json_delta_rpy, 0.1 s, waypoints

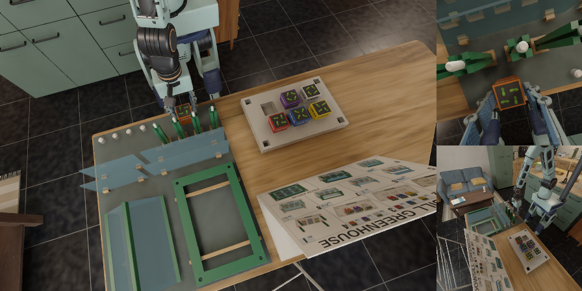R 348 -47 74, 0 -1 -100, 0 -100 1, 59. Base. Camera 749 -22 673, -37 7 -93, 30 95 -4

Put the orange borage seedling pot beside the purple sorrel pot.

{"arm": {"position": {"x": -0.6, "y": 0.3, "z": -5.7}, "rotation": {"roll": 0.5, "pitch": 0.0, "yaw": 0.2}, "grip": 0.42}, "base": {"forward": 0.0, "left": 0.1, "turn_left": 0.0}}
